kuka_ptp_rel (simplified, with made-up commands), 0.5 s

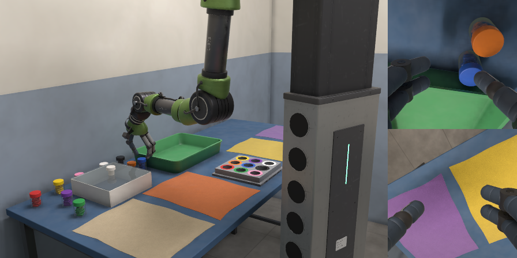R joints 37 -2 118 -31 -90 -134, 359 -499 228, 0 1 -100, 0 100 1, 60, tips 0 -39 145, 12 38 146, -12 38 146. L joints 10 1 91 -3 -50 -157, 544 278 86, 9 -18 -98, 89 46 0, 46, tips 0 32 145, 12 -31 147, -12 -31 147. Torso joints 745. Base. Camera -779 835 555, 83 -50 -26, -52 -85 -3

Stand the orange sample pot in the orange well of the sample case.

R: PTP_REL {A1 -0.09, A2 0.06, A3 -0.09, A4 -0.06, A5 -0.03, A6 0.06}
R: GRIP(60.1)
L: PTP_REL {A1 -0.07, A2 1.72, A3 -7.52, A4 1.11, A5 5.34, A6 -2.19}
L: GRIP(46.0)
SET_base({forward -0.1, left 0.1, turn_left 0.05})
